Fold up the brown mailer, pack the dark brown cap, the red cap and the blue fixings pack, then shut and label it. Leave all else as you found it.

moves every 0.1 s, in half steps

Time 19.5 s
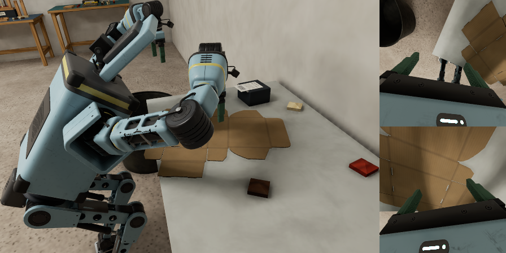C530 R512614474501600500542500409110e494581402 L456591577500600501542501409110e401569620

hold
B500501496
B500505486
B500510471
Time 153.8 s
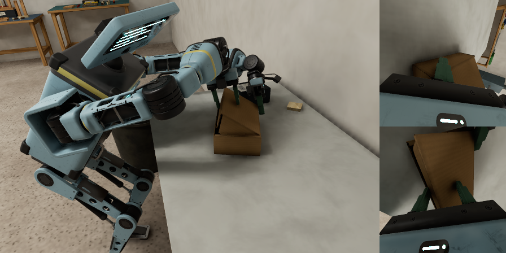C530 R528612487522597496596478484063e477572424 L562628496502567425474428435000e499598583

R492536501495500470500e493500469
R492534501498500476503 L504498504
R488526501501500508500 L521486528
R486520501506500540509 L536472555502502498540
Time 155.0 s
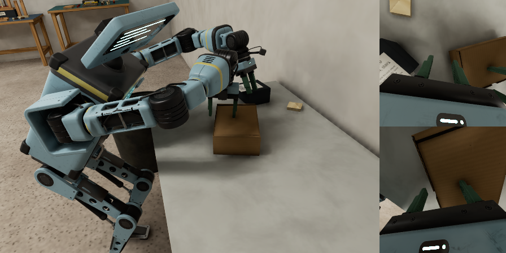C530 R522624488496600501598505483079e480581426 L556615524529592474442495419046e492577596

R498474498506518501500e495482490 L461478546553516464500e486474518
R497440494510536497460 L461480546555516464500e474456521
R501436474510544495460 L458480545553518464500
R501456454512542495460 L458478545553518464500e482478518
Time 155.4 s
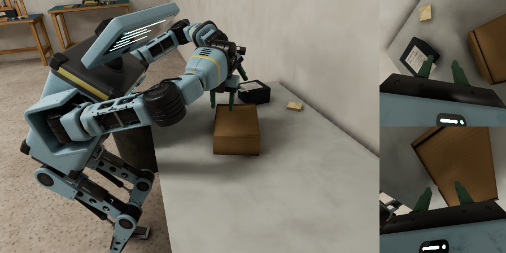C530 R522613485500600508591504459050e477575421 L547610534554584504438543434046e487567601

R507478431512544495460 L460480544553516464500e492506519
R509492415511544493460 L462480542553516464500e492504517
R509496409509544493472 L462480542553514464500
R507496409509544493500 L464480542549514467500
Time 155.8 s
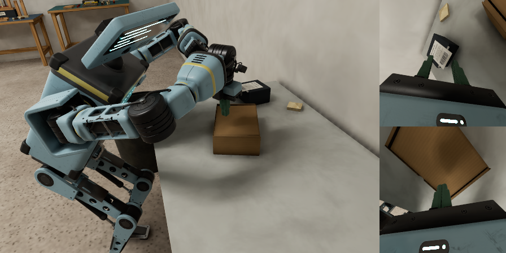C530 R523611466509598515573503431000e471576403 L539605544577559525450579465046e484567605

R507496413509542493500 L468484538543512471500
R506498419510540495500e459506434 L473486533536510476500
R506498427510538495500e460502444 L484492518523506486500
R506498437508530495500
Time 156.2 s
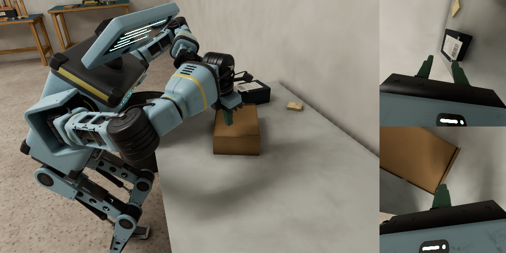C530 R525611449519597518549506413000e462577388 L534603549586540531462591486046e482566608

R504498461504518498500
hold
hold
hold
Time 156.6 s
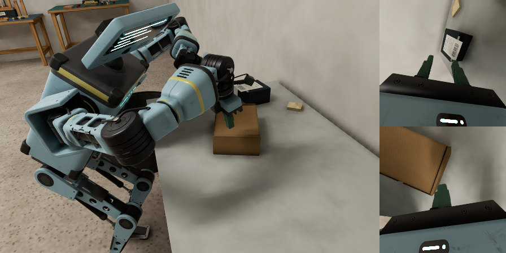C530 R525610446520596518545507411000e459578385 L535603549586541531462591486046e482566608

L500500500
hold
L502516502500500498500
L506546501502502496500e512516495
L510568501503502494500
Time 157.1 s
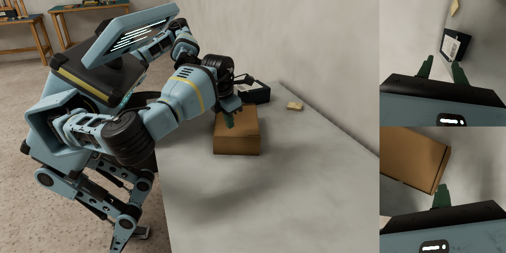C530 R525610446520596518545507411000e459578385 L535607550587539531463592487046e483567607

L512578501503502492500
L523570506503500492500
L542546516502500496500e508526499
R500500500 L554522520e497512510
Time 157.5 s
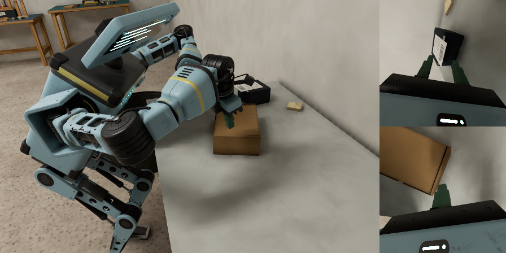C530 R525610446520596518545507411000e459578385 L541621551589534531468594489046e487575605

L552506521e493504513
L538500514e495500509
L517498506
hold
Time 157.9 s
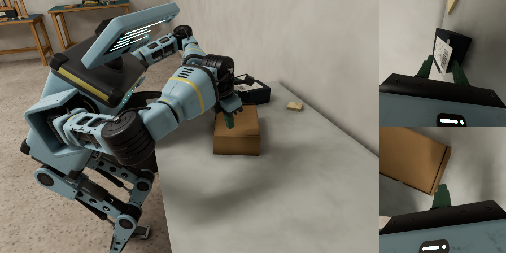C530 R525611446520596518545507411000e459578385 L549622554589534531467594489046e486575607

hold
L500500498500500500460
L500500498500500500460
L500500500500500500460
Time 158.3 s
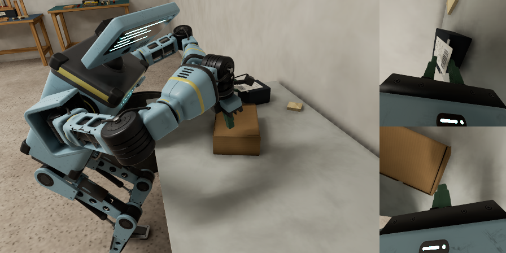C530 R525610446520596518545507411000e459578385 L549622554589534531467594489021e486575607

L500500500500500500471
hold
hold
hold
hold
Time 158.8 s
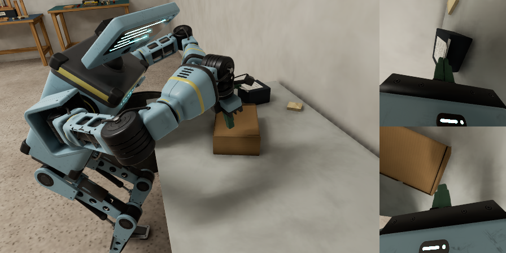C530 R525610446520596518545507411000e459578385 L549621554589534531468594488000e486576607

L498470498
L496438496e487480509
L489418491502502500500e485482514
L488416485e490476501
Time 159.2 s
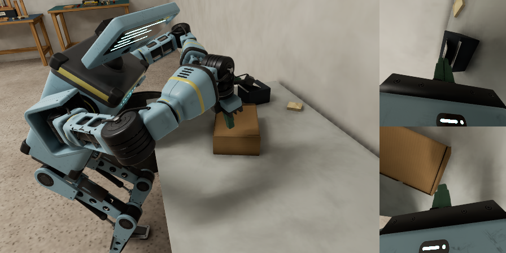C530 R525610446520596518545507411000e459578385 L548611553589534531468594489000e484573609

L486432463500506500500e499472486
L481456438500512500500e509472469
L477480416500518500500e519478452
L474496402500520500500e526484443
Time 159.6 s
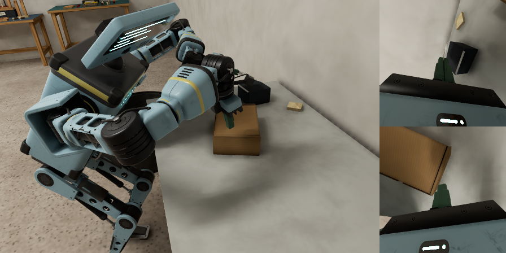C530 R525610446520596518545507411000e459578385 L544600541591534524467594492000e485567603

L471504398500520500500e529492435
L471504398500520500500e527492431
L471504396500520500500e525492429
L471502398500520500500e521494427
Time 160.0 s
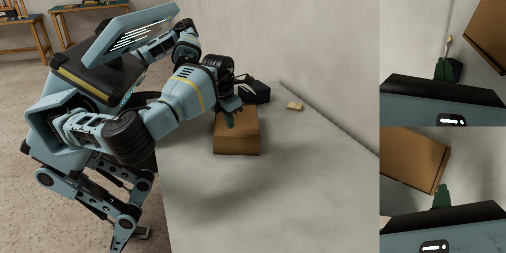C530 R525610446520596518545507411000e459578385 L538601521593534511466594496000e491565588

L471504398500520500500e517494428
L474504400500520500500e513494428
L474504404498518500500e511500431
L474504408498518500500e508500437
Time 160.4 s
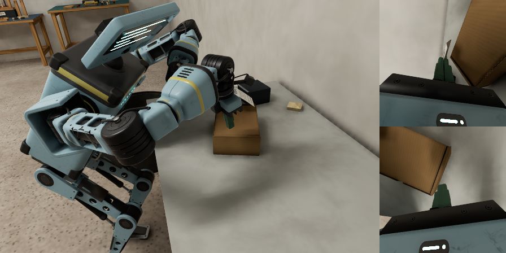C530 R525610446520596518545507411000e459578385 L531602497594534496466594502000e494564572

L477504416500516500500
L481502430500514500500
L488502459500510500500
L497500486
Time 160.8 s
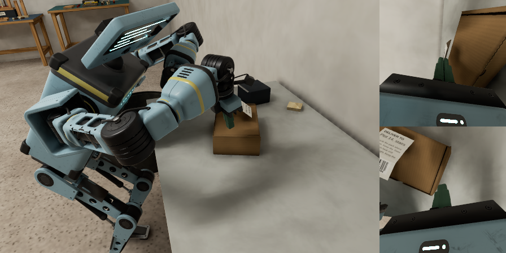C530 R525610446520596518545507411000e459578385 L527602482593534487466594505000e495565562

hold
hold
R516500514504508504500 L500520500
R531500529509516507500 L500542498
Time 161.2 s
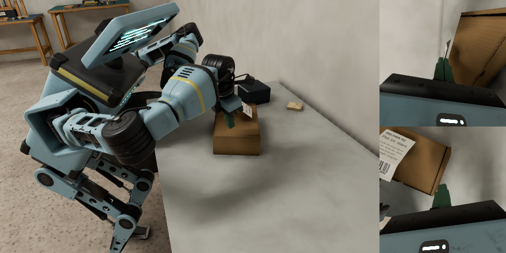C530 R526610447520596519543509410000e460578386 L527604482593534487466594505000e495566561

R542502540513520509500 L500548500
R547500543513524511500 L498544500e505516487
R547498547513526511500 L494538501
R548500551515526512500 L490534501
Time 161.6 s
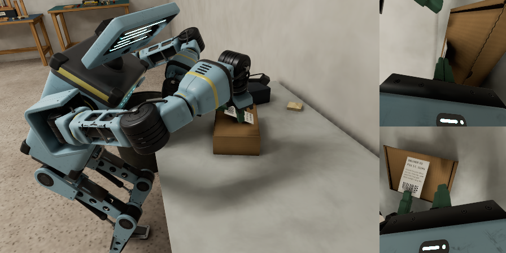C530 R536610456516596525526520406000e468578397 L526613482593534487466594505000e497570559

R544504552517526512500 L490530503
R536508553515526510500 L494524501
R524512556513526511500e518504540 L496518500
R514516559513524511500e514506535 L496512500
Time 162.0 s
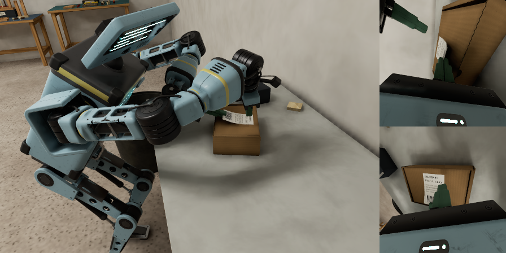C530 R544612468512593534505533406000e474580408 L525619482593534487466594505000e497573557

R510516555513522509500
R505516546511518507500
R503510526507510505500
R501502508502504502500
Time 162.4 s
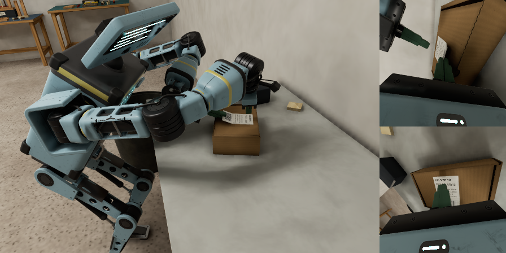C530 R545615478512591539491540409000e477582413 L524620482593534487466594505000e498573557

R500500500
hold
hold
hold
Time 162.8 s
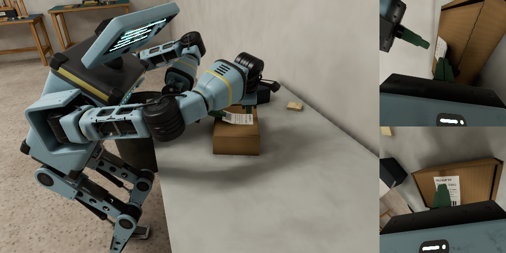C530 R545615478512591539490540409000e477582413 L524620482593534487466594505000e498573557

R499520512
R497540524
R498548520
R499540508 L500500502500498500514
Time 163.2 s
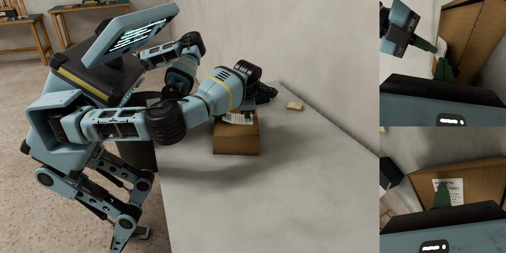C530 R545623481512591539490540409000e477586414 L524619482593534487466594505000e498573557

R500524500 L502494500
R498514500 L499488506
R494496501 L473484531
R484478502e493482491 L448480560500500502500
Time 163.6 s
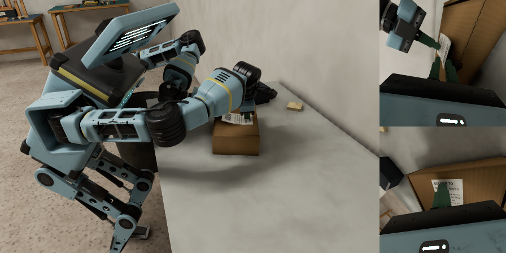C530 R544622481512591539490540409000e477586413 L521617486593535487466594505014e497572559

R458480506e487482473 L458470579501500514500e488468578
R441496508e484492459 L483462586503500526536
R458520504 L503464588503500532500
R486532501 L511470589503500532500
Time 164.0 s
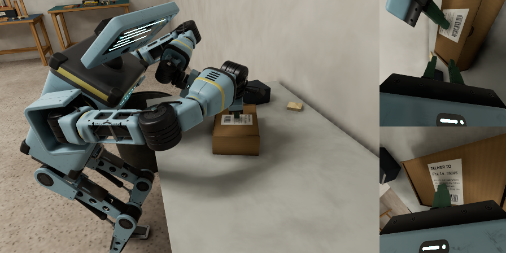C530 R535623482513591539490540409000e475585407 L518609505585551488449586507037e494566581

R498524500 L519476585503500530500
R498510502 L522476580503500530500
R494494503 L523480570503498526500e468520580
R484476504 L520484560502500522500e476528557
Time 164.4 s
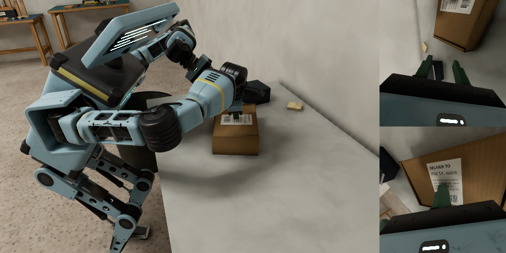C530 R534622483512591539490540409000e475585406 L522605522573568490433573509050e486568603

R460480506 L512492535503500512500
R442498506
R458520502
R486530501
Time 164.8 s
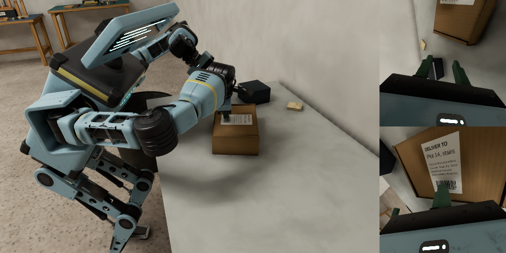C530 R526623484513591539490540409000e472585402 L523604525570570490430571510050e484570607

R500524502
hold
hold
L502502500
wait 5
L504502502
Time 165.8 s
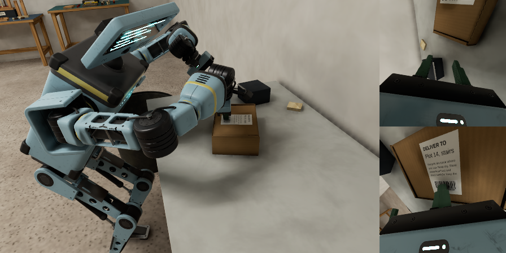C530 R526623484513591539490541409000e472586401 L523604525571570490430571510050e484570607

hold
hold
hold
R500486500494500501500e501474510
R500458496486502499540e502454518
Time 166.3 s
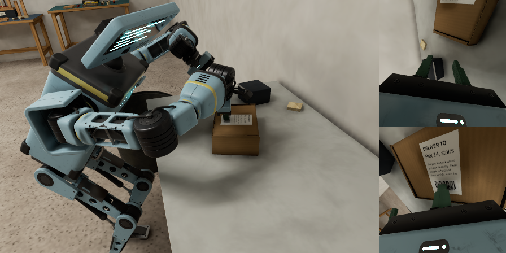C530 R525623484512592538490539408000e472584402 L524604525570570490430571510050e484570607

R496442480484502498540
R490450461482502498540
R485460435480502498538
R479472418478502498500
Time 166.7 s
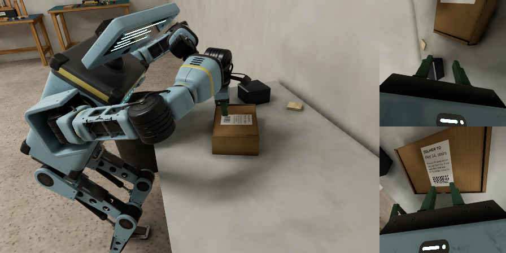C530 R523612475514596524489526404041e470575401 L524604525570570490430571510050e484570607

R477478410480502498500e465474453
R477478410480502498500e463474456
R477480412478502498500e466478461
R477484416478502498500e468484465
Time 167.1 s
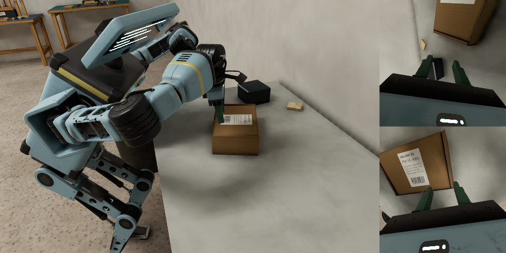C530 R518607456516598509488511401050e462570392 L524604525570570490430571510050e484570607

R482482425482502498500e468486467
R483486437486502499500
R490492463492502501500
R497498488496500500500
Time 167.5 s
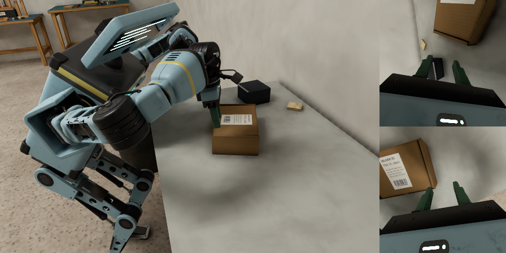C530 R515604443517599498486501401050e457568386 L524604525570570490430571510050e484570607

hold
hold
hold
hold
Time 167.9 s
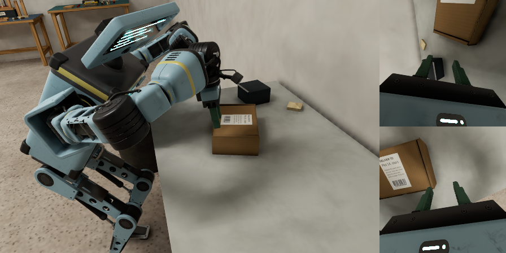C530 R515604443517599498487500401050e457568386 L524604525570570490430571510050e484570607

hold
hold
hold
hold
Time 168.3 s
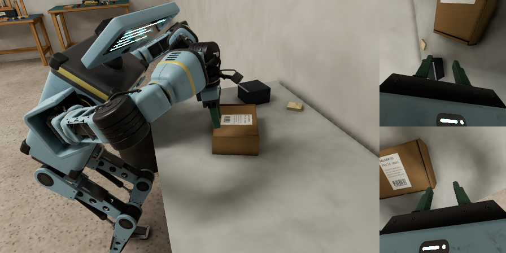C530 R515604443517599498486500401050e457568386 L524604525570570490430571510050e484570607

hold
hold
hold
hold
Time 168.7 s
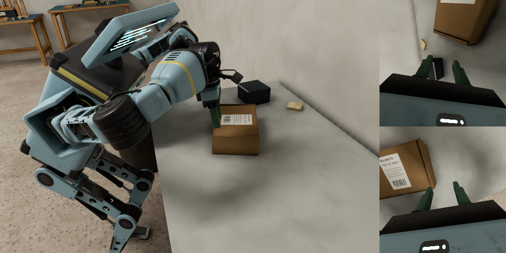C530 R515604443517599498486500401050e457568386 L524604525570570490430571510050e484570607

done
